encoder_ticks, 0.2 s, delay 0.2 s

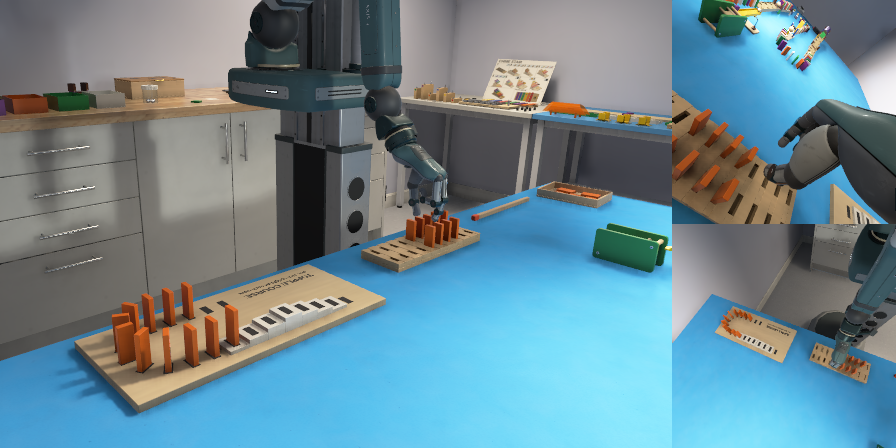R joints -88 49 125 -32 0, 58 474 96, 0 2 -100, 3 100 2, 18, tips 15 24 124, 15 69 126, 6 44 74. Torso joints 722. Base. Camera 968 1129 433, -67 -67 -31, -71 70 2
1043,2603,3468,1687,2049,18,15,24,124,15,69,126,6,44,74,722,0,0,2048

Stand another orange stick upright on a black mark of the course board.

1043,2603,3468,1687,2049,18,15,24,124,15,69,125,6,44,74,722,-17,0,2047
